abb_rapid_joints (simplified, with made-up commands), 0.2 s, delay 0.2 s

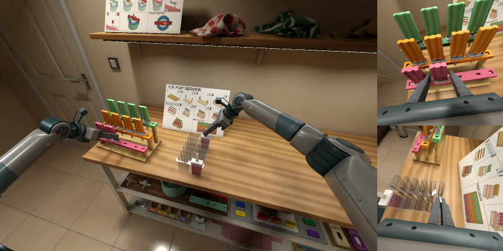R joints 77 13 -75 64 -85 67 -41, 744 82 987, 4 57 -82, 100 -7 0, 5. L joints -4 64 14 109 -117 62 6, 601 571 984, 70 -8 -71, -11 -99 0, 60. Torso joints 752. Base. Head 14 37. Camera 141 24 1491, 77 20 -60, 25 -97 0
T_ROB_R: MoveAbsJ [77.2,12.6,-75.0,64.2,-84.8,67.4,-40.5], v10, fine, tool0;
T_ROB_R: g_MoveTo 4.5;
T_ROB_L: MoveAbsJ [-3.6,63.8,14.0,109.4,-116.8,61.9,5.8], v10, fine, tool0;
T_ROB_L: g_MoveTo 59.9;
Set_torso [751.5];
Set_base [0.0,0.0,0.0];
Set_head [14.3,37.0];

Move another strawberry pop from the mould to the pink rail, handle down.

T_ROB_R: MoveAbsJ [77.3,12.5,-75.0,64.0,-84.7,67.5,-40.5], v10, fine, tool0;
T_ROB_R: g_MoveTo 0.0;
T_ROB_L: MoveAbsJ [-6.9,68.1,17.9,117.1,-112.8,69.6,12.5], v200, fine, tool0;
Set_head [14.3,37.1];
